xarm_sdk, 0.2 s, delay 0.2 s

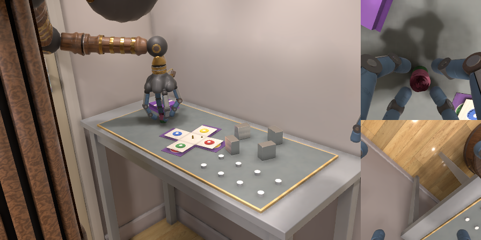R 483 -572 242, 0 0 -100, 0 100 0, 195, tips 0 -110 179, 109 0 179, 0 109 179, -109 0 179. L 581 370 42, 0 0 -100, 92 -38 0, 51, tips 0 35 179, 34 0 179, 0 -35 179, -34 0 179. Camera -241 -773 598, 57 72 -39, 76 -64 -7
right.set_servo_cartesian([482.8, -572.4, 241.7, 179.9, -0.1, 180.0])
right.set_gripper_position(850)
right.move_thumb(0.0, -109.6, 178.9)
right.move_index(109.4, 0.0, 179.0)
right.move_middle(0.0, 109.4, 179.0)
right.move_ring(-109.4, 0.0, 179.0)
left.set_servo_cartesian([580.6, 369.6, 42.4, -179.8, -0.1, 67.6])
left.set_gripper_position(221)
left.move_thumb(0.0, 35.2, 178.6)
left.move_index(34.2, 0.2, 179.2)
left.move_middle(0.2, -35.2, 178.9)
left.move_ring(-34.3, 0.2, 179.1)

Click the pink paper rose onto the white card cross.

right.set_servo_cartesian([482.6, -572.3, 241.8, 179.9, -0.1, 179.9])
left.set_servo_cartesian([580.1, 368.8, 36.7, -179.9, -0.2, 67.6])
left.set_gripper_position(162)
left.move_thumb(0.0, 28.7, 178.6)
left.move_index(24.6, 0.2, 179.3)
left.move_middle(0.2, -27.2, 179.0)
left.move_ring(-24.7, 0.2, 179.2)
